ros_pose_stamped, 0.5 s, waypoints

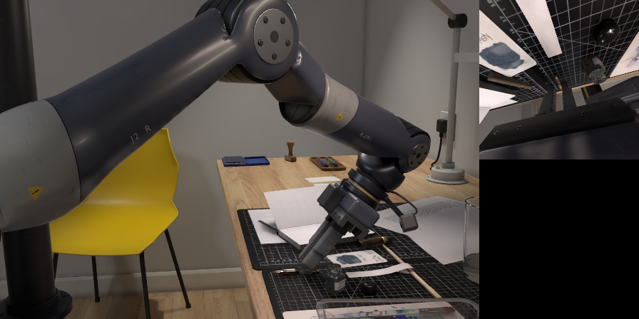R 96 525 30, -44 -44 -79, 70 -71 0, 14. Camera 497 -123 341, -63 75 -20, 77 64 -2
pose: {position: {x: 0.0964, y: 0.5255, z: 0.0297}, orientation: {x: 0.874, y: 0.360, z: -0.301, w: 0.126}}
gripper: {position: 0.0144}

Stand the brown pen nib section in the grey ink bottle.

pose: {position: {x: 0.0960, y: 0.5235, z: 0.0198}, orientation: {x: 0.874, y: 0.359, z: -0.300, w: 0.130}}
